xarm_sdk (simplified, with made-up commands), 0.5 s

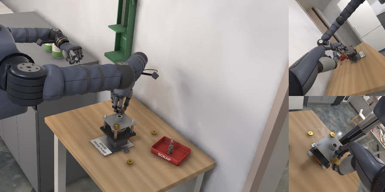R 542 -96 134, 0 0 -100, -97 -24 0, 18, tips 15 31 124, 24 64 125, 6 64 125, -10 40 64, -21 40 58. L 502 223 200, 3 -64 -77, -3 77 -64, 0, tips 32 -78 95, 29 -109 121, 6 -40 64, -10 -38 59, -22 -37 55. Camera -302 -1082 958, 61 62 -50, 76 -64 12
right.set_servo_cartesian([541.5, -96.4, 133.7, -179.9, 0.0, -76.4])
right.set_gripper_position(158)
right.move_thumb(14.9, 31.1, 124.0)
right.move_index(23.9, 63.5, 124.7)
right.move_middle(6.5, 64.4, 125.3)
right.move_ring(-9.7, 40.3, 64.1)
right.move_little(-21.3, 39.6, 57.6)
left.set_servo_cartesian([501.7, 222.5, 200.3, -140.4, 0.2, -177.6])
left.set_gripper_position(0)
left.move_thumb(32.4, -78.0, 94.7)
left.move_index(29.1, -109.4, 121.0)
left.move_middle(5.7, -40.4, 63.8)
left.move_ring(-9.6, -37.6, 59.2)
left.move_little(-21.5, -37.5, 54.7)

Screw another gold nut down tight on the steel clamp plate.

right.set_servo_cartesian([540.7, -96.5, 134.4, -179.9, 0.1, -136.5])
right.set_gripper_position(18)
right.move_thumb(17.4, 49.2, 117.9)
right.move_index(22.1, 56.0, 122.3)
right.move_middle(5.7, 53.9, 121.2)
right.move_ring(-9.7, 40.2, 58.6)
right.move_little(-20.5, 40.6, 53.7)
left.set_servo_cartesian([501.4, 222.3, 200.4, -140.4, 0.2, -177.6])
left.move_thumb(32.6, -78.7, 94.0)
left.move_index(29.0, -109.9, 121.9)
left.move_middle(5.7, -40.4, 63.7)
left.move_ring(-9.6, -37.7, 59.0)
left.move_little(-21.3, -37.5, 54.7)
